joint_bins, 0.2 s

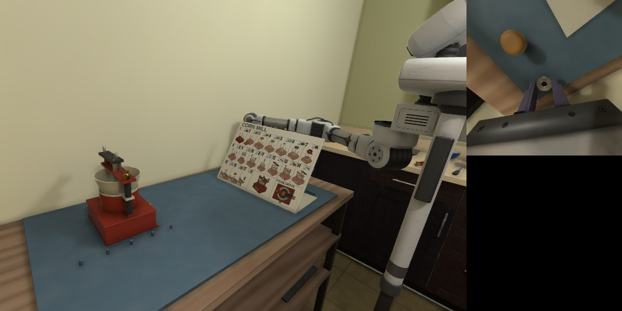R joints 34 91 -90 58 -89 91 -133, 902 -56 949, 0 0 -100, 40 92 0, 28. Torso joints 678. Base. Camera 111 942 1362, 64 -71 -30, -73 -68 7

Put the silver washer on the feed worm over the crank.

128 134 131 127 131 134 128 1 128 128 128 128
